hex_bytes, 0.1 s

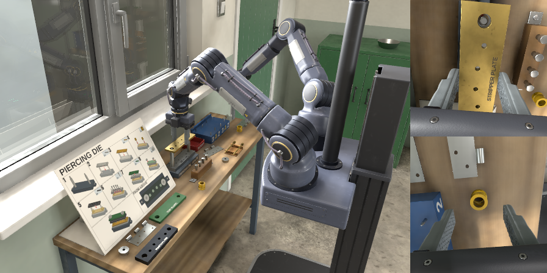R 183 790 1708, 0 100 0, 89 0 -46, 61. L -94 735 1368, 0 100 0, 89 0 -46, 48. Base. Camera 862, 0 46 89, 100 -1 0

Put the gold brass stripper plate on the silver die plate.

8008008008008008007298007FE848800800800A86800800800
